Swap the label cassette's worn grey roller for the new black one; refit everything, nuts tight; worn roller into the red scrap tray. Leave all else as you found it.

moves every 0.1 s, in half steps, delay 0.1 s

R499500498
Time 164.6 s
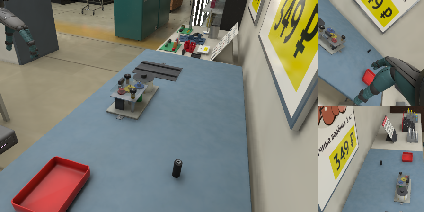C533 R408558398500600500593500463081t513490603i518589604m503590605e328567405

B503502501
B512506503
R504500499 B523512505
B534518507
B543524509
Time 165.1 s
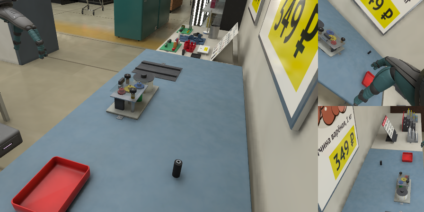C533 R413557399500600500593500463081t513490603i518589604m503590605e334567406

B550527511
B555529512
B556530512
B555530512
B551528511
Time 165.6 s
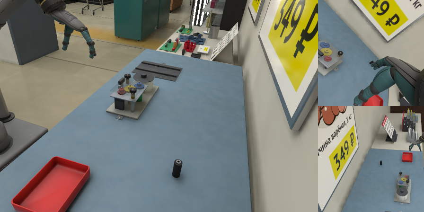C533 R444558408500600500594500467081t513490603i518589604m503590605e364567412

B544524509
B536519508
B526514506
B515508503
hold
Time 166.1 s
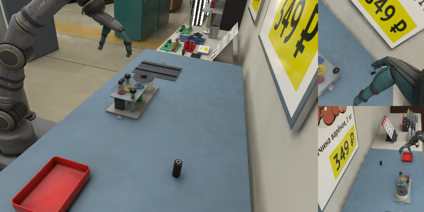C533 R470558416500600500596500470081t513490603i518589604m503590605e389567417

hold
hold
hold
hold
hold
hold
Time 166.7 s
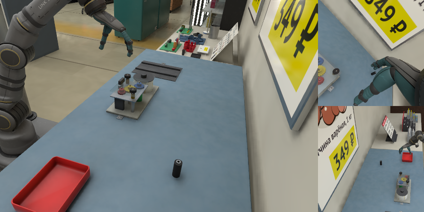C533 R470558417500600500596500470081t513490603i518589604m503590605e391567418

R499494498e500494500
R499484498e500486500
R501472498e500472500
R501458498e500460500
R501446498e508454500
R499434498e523456502
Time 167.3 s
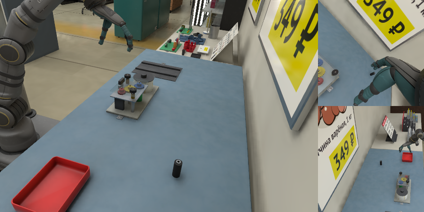C533 R470552416500600500596500470081t513490603i518589604m503590605e391564418

R502434499e525456501
R502440499e513450501
R501446498e500446500
R499446498e500446500
R499444498e504448501
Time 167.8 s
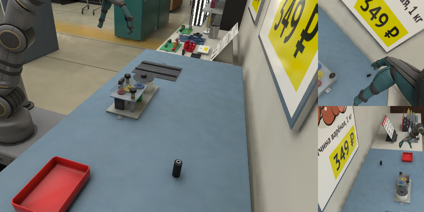C533 R470539417500600500596500470081t513490603i518589604m503590605e394553418

R501448498e498446501
R501448498e498446501
R499446498e500448500
R499448498e498446499
R501448498e496446499
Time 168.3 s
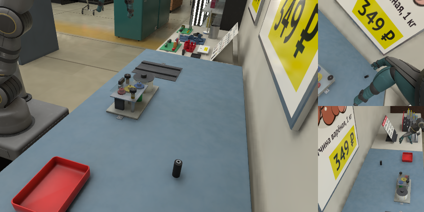C533 R470528417500600500596500471081t513490603i518589604m503590605e394542418

R501446498e498446501
R501446498e500446500
R501448498e498446501
R499446498e500448500
R499448498e498446501
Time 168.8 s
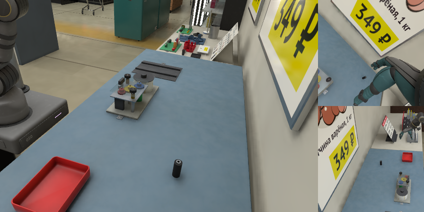C533 R470518417500600500596500470081t513490603i518589604m503590605e394531418

R499452498e489444499
R501462498e474438497
R501474498e477454498
R499486498
hold
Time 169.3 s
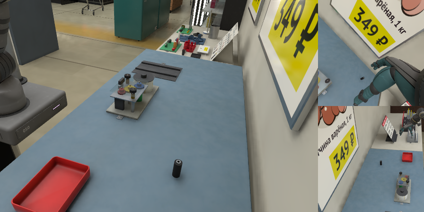C533 R470509416500600500596500470081t513490603i518589604m503590605e391519417

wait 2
R501500498
R506508500502504501500
R516528506508514506500
R530554512513528511500
R543582521517542516500
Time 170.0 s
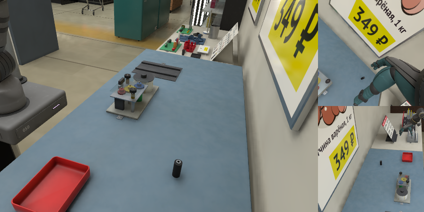C533 R471510417499600501595501468081t513490603i518589604m503590605e391518418

R552610529518556520500
R554634537518568522500
R552656540514578521500
R547670541507584519500
R536680540498588517500
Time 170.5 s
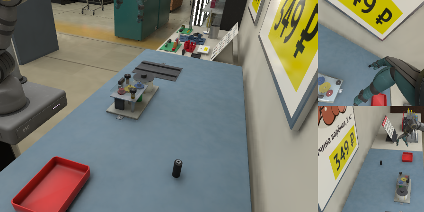C533 R481534424489598517573519434081t513490603i518589604m503590605e398521421

R522680535489588511500
R508674531481584505500
R496658524475578499500
R488640516474568495500e529528531
R484616511473556493500e522526527
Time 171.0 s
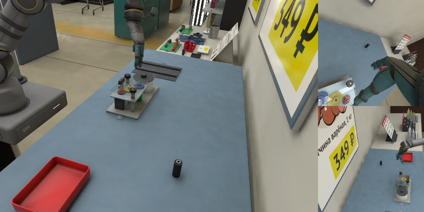C533 R486571432492598515519517403081t513490603i518589604m503590605e406528428

R483590505477542492500e518520520
R484562502481530493500
R489536499488518495500
hold
hold
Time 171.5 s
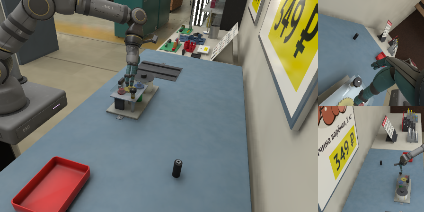C533 R483590433500600501489501401081t513490603i518589604m503590605e410532433

hold
hold
hold
hold
hold
R501498496
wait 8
R499504498t500505501i500495501m500494500
R499510498t500511501i500489501m500489500
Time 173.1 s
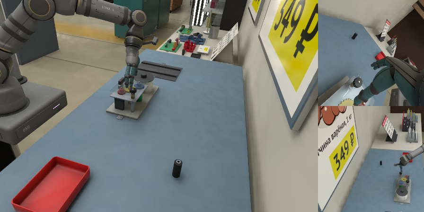C533 R483590433500600500488500401081t513490603i518589604m503590605e410532433

R499514498t500511501i500488501m500488500
R499516498t500512500i500488500m500488500
R499516498t500511500i500489500m500488500
R499516498t500512500i500489500m500488500
R499516498t500504500i500498500m500498500
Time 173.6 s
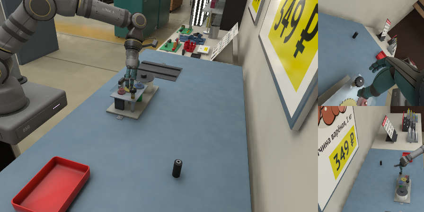C533 R483593433500600500488500401055t513505605i518572606m503573605e411532433

R499516498t501513499i500493499m500496499
R499520498t500503500i500497500m500497500
R501522498t500505500i500495500
R501526498t501514497i500489498m500492499
R499526498t500501500i500497500m500498500
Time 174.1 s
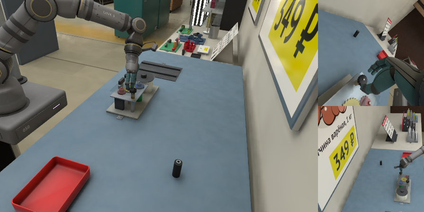C533 R483597433500600500488500401037t513515604i518564605m504566605e411533433

R499520498t500503500i500496500m500495500
R499512498t499500501i500498501m500496501
Rt500498500i500496500
Rt500498500i500495500m500495500
Ri500499500m500494500
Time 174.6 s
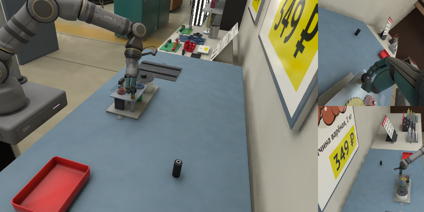C533 R483601433500600500488500401026t513519604i518557605m504559606e412534434

Ri500501500m500494500
Ri500501500m500495500
Rm500494500
Rt500505499i500496499m500498499
Rt501512498i500492498m500496498
Rt501513498i500492498
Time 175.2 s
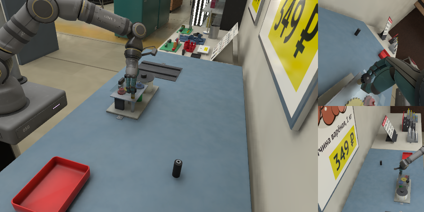C533 R483601433500600500488500401024t513517604i518557605m503552606e412534434

Rt501514497i499491497m500495497
Rt501516496i499489497m500494497
Rt501517495i499488496
R499498498500486500500t502518495i500487496m501492497
R499498498500460500500
R501498498500430500500
R501498498500404500500t502520494i499487496
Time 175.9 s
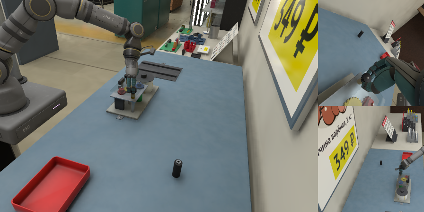C533 R483601433500600500500500400020t513520604i518554605m504551605e411532433

R501498498500390500500t501518495i499488496m500493497
R501498498500384500500t502520494i499487496
R500500500500382500500
R500500500502382499500t501519495i499488496
R500500500502384499500t501520494i499486495
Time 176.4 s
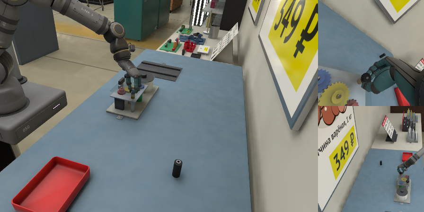C533 R483601432500600500572500431019t513521604i518554605m503551605e397521426

R498500501502388499500t501522493i499484494m501492497
R498500501500394500500t502525491i498481493m501491496
R500500500500402500500
R500500500499418498500i498479492m500489495
R500498500501444498500t501523492
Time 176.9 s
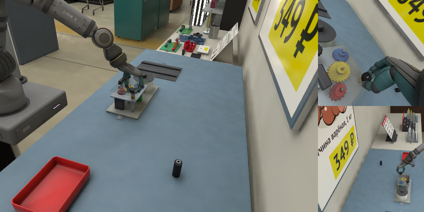C533 R483601432499600499600501503019t514523604i516556605m503552606e389518418

R500498500502468499500
hold
Rm502491496
hold
R498498501502500501500
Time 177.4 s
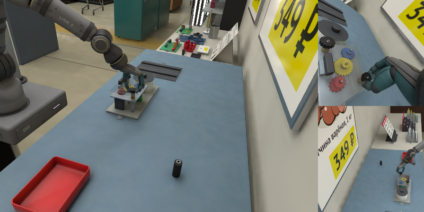C533 R484601433501600499597500522018t514522604i515556605m502551605e390518413

Rt499523491
hold
Rt499520493i501482493m500491496
Rt499509498i501492498m500496499
Rt501500500i500501500m500501500
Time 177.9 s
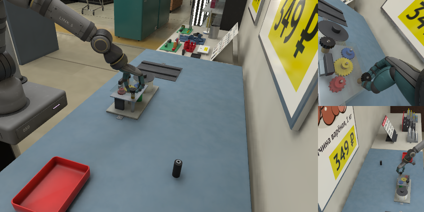C533 R484601433501600499597500523019t514522604i516556605m503552606e390518413

Rt500499500
Rt500498500i499501500m501502500
Rt500498500i499501500m501502500
Rt500496500i499504500m500504499
R499500498t499493500i501508499m500512498
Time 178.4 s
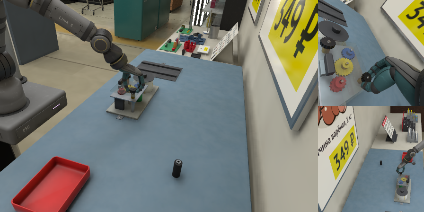C533 R483601433500600500597500523025t514520604i515559606m503555606e390518413

Rt499495500m500512498
Ri502503500m500507500
R502500499t499499500m500501500
R511500503
R522500506i501499500m500499500
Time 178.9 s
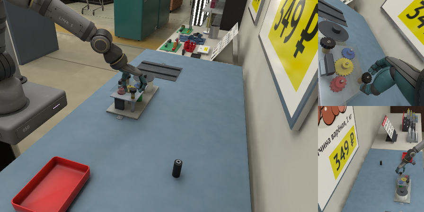C533 R483601433500600500597500522039t513514604i517565605m503566605e390518413

R527500501
R523500492
R523500485
R527500486t499506500
R530500496t499508500
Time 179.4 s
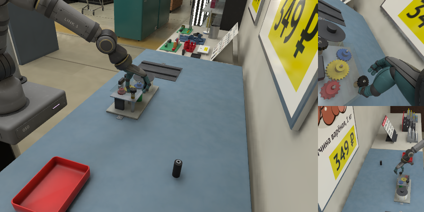C533 R488601432500600500597500522045t513507604i518565605m503565605e393519412

R529500507t500511500e521510494
R521500517t502513500e518508497
R515498525t505514500
R504498530t508512499
R493498529t510509499
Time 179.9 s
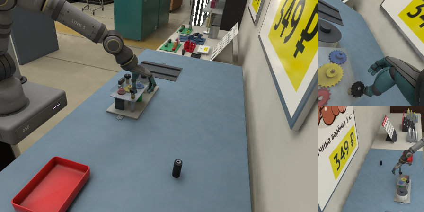C533 R492601433500600500597500523039t505513604i518565605m503565605e398521411

R482498526t512504500
R473500516t510498501
R471500502t506494501
R473502491t503491501
R480500481t499490502
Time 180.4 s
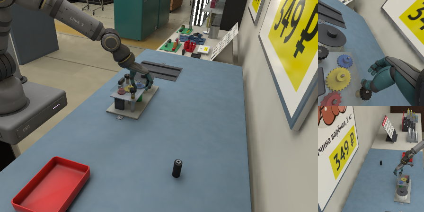C533 R489601438500600500597500522028t519524603i518565605m503565605e395520413

R489498474t497490502
R498498471t494490501
R508498469t492492500
R518500474t491495500
R526500480t490500500
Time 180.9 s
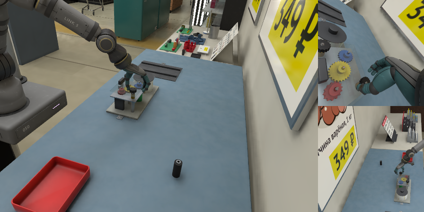C533 R487601433500600500597500522044t520508605i518565605m503565605e393519412

R529500494t490505500
R528498505t492509500
R523498516t496511499
R515498523t501513500
R506498528t505513500
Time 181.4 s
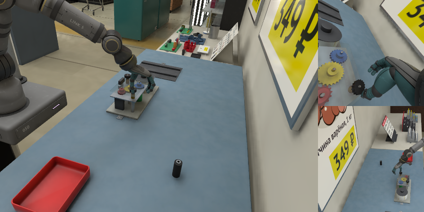C533 R492601433500600500597500522045t503507604i518565605m503565605e397521411

R495498528t509511500
R484498525t513508500
R474500518t515502501
R471500506t514495502
R471500493t510490502
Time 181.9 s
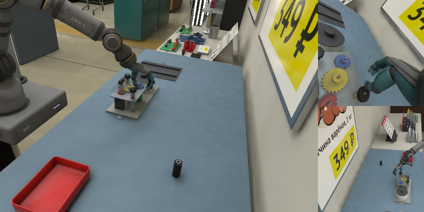C533 R490601437500600500597500523025t512527602i518565605m503565605e396520413

R478500481t505487503
R484502473t501485502
R496500470t496486502
R506500469t495488501
R518500474t491492500
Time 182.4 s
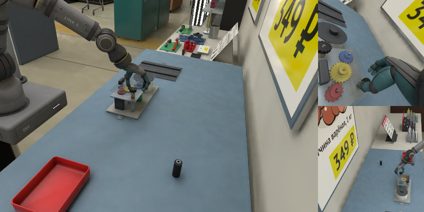C533 R487601434500600500597500522040t523512605i518565605m503565605e393519413

R526500482t492497500
R528500494t491502500
R528498505t491507500
R523498515t493512500
R518498522t497515500
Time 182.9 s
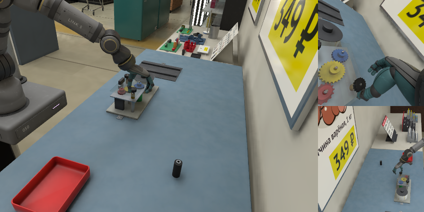C533 R491601432499600500597501522052t509501604i518565605m503565605e396520411

R507498527t502517500
R498498530t508518500
R485498527t513516500
R477500521t517511501
R472500510t517501502
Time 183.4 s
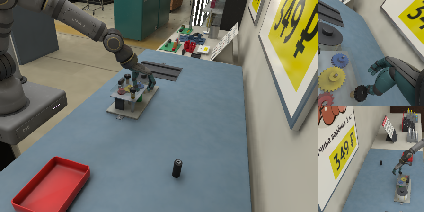C533 R492601436500600500597500523027t503525601i518565605m503565605e397521413

R469502494t514494502
R478502481t508489502
R484502473t503486502
R496500470t498484503
R506500469t497485502
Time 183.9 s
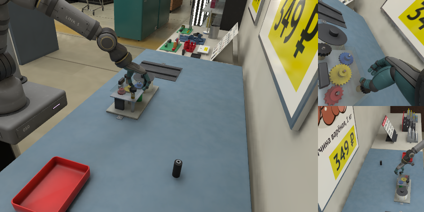C533 R487600436500600500597500522028t523524603i518565605m503565605e393519413

R517500472t491488501
R526500480t489493500
R529500492t488499500
R530500502t488506500
R524500512t490511500
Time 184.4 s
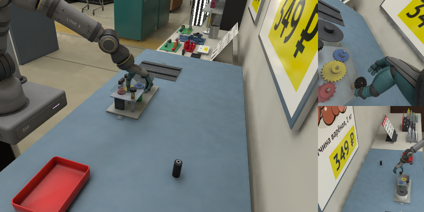C533 R490601432499600500597501522052t517500604i518565605m503565605e395520411

R518498522t494515500
R507498527t500517500
R498498530t506518501
R487498527t512518501
R479500520t517514501
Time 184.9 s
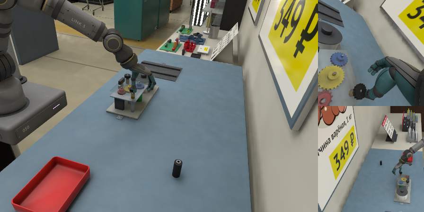C533 R492600435500600500597500523038t498514603i518565605m503565605e397521412

R472500512t518505501
R469500500t517496502
R475502484t512489502
R482502474t507485503
R485502467t502483503
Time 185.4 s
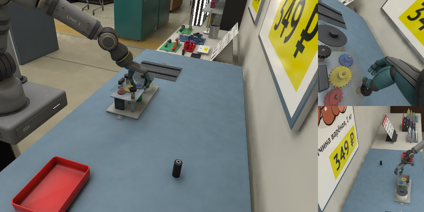C533 R487600437500600500597500523023t522529602i518565605m503565605e393519414

R482502465t498482503
R483500478t496487501
R485500498t492494500
R490498509t491501500
Rt492505500
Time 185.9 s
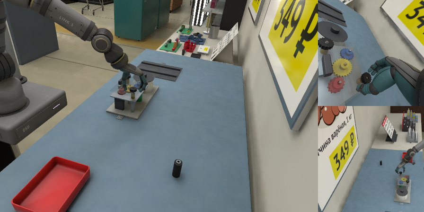C533 R484600433500600500597500522043t519509605i518565605m503565605e390518413

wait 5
R500500500
hold
hold
hold
Rt500505500i500495500m500496500
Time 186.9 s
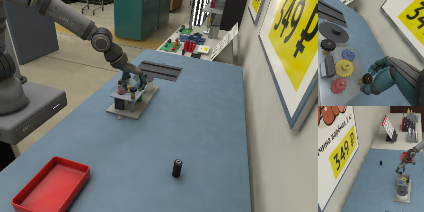C533 R483600434500600500597500522038t513514605i518565605m503565605e390518413

hold
R499500498t500505500i500495500m500496500
Rt500505500i500495500m500496500
Rt500505500i500495500m500496500
Rt500505500i500495500m500496500
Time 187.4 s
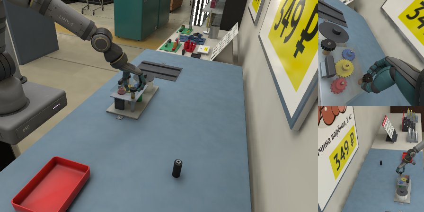C533 R483600434500600500597500522026t513520605i518558605m503560605e390518413

Rt500500499i500499500m500496501
Rm500496500
Rt500503499i500497499m500500499
Rt501509499i500494499m500500499
Rt501513498i499492498m500499499
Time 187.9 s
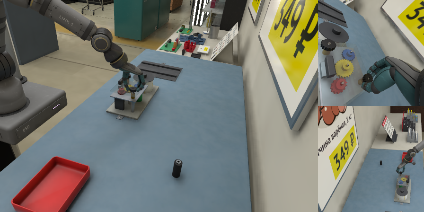C533 R483600434500600500597500522024t513520604i518556605m503557605e390518413

Rm500497499
hold
Ri500492498
hold
Ri500491498
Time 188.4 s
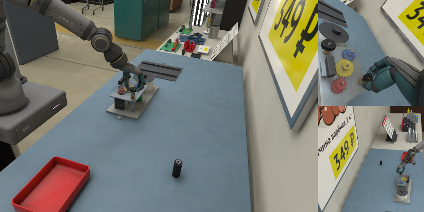C533 R483600434500600500597500522021t513522605i518556606m503557605e390518413

Rt500511497
hold
Rt500512497
Rm501497499
Rt501512497i499491497
